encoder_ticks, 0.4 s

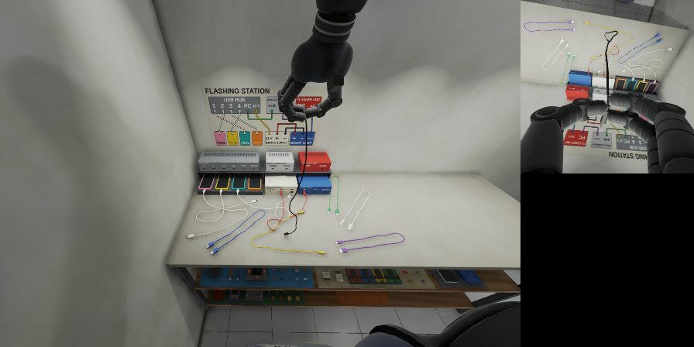R joints 158 42 -114 134 -74 29 93, 552 -196 583, 37 -3 -93, 8 100 0, 1, tips 0 -12 158, 15 12 157, -15 11 160. Torso joints 753. Base. Camera 138 -19 759, 76 -11 -64, -15 -99 0
3843,2521,746,3575,1202,2378,3108,1,0,-12,158,15,12,157,-15,11,160,753,0,0,2048

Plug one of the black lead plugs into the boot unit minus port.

3831,2537,734,3588,1197,2374,3107,0,0,-5,153,15,11,157,-15,1,155,754,0,0,2048
